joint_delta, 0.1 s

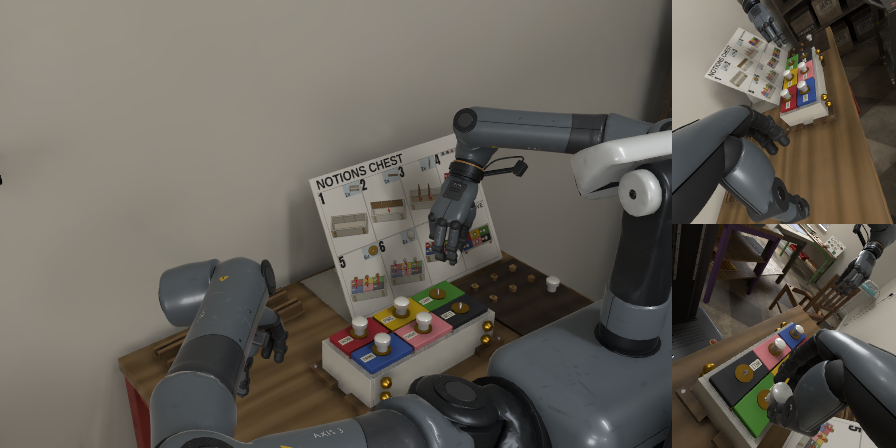R joints 96 69 -92 82 145 -80 -87, 567 -215 176, 0 0 -100, -38 92 0, 21, tips 17 26 123, 25 64 125, 6 64 125, -14 42 57. L joints 90 116 -83 136 125 -50 -28, 439 260 209, 1 0 -100, -52 85 0, 66, tips 17 -6 124, 27 -88 125, 6 -88 125, -13 -40 67. Torso joints 591. Base. Camera -333 623 936, 73 -47 -50, -54 -84 0

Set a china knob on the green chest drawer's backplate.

R477437510465486479443485t501508498i500496499m500496499r500500500 L500500500501500500501501t500500500i501499500r500500500 B500500500
